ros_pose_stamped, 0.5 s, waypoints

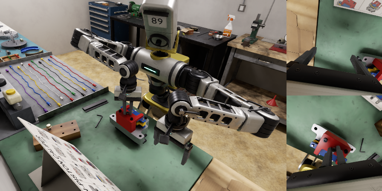R 304 46 145, 0 0 -100, 70 -72 0, 15. L 349 310 148, 0 0 -100, -1 -100 0, 110. Base. Camera 747 505 664, -63 -54 -56, -67 74 6
right_pose: {position: {x: 0.3039, y: 0.0460, z: 0.1449}, orientation: {x: 0.927, y: 0.376, z: 0.002, w: 0.001}}
right_gripper: {position: 0.0147}
left_pose: {position: {x: 0.3495, y: 0.3097, z: 0.1477}, orientation: {x: -1.000, y: 0.005, z: 0.002, w: 0.002}}
left_gripper: {position: 0.1100}
base: {forward: 0.0000, left: 0.0000, turn_left: 0.000}

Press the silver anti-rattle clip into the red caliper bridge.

right_pose: {position: {x: 0.3043, y: 0.0473, z: 0.1338}, orientation: {x: 0.927, y: 0.376, z: 0.002, w: 0.000}}
right_gripper: {position: 0.0076}
left_pose: {position: {x: 0.3496, y: 0.3099, z: 0.1475}, orientation: {x: -1.000, y: 0.005, z: 0.002, w: 0.002}}
base: {forward: -0.0002, left: 0.0000, turn_left: 0.000}
